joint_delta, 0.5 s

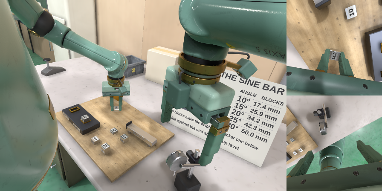R joints 75 36 -90 117 106 -106 115, 360 -120 285, 0 0 -100, 0 -100 0, 110. L joints 28 46 -57 86 72 -82 -46, 381 316 63, 1 1 -100, -97 26 -1, 23. Torso joints 476. Camera 159 -308 514, 43 75 -50, 89 -45 8

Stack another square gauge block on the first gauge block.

L374627512749451489875477
